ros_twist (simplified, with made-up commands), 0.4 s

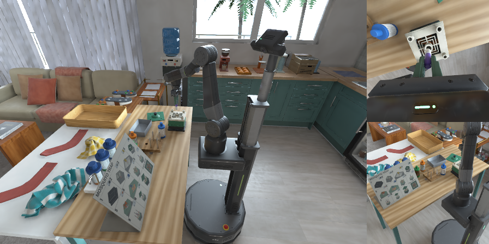R 361 -322 238, 0 0 -100, -25 -97 0, 14. Base. Camera 203 938 876, 7 -84 -55, -100 -8 0

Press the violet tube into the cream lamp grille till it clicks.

twist: {linear: {x: -0.009, y: -0.006, z: -0.054}, angular: {x: 0.01, y: 0.00, z: -0.01}}
gripper: {position: 0.000}
cmd_vel: {linear: {x: 0.000, y: 0.000}, angular: {z: 0.000}}
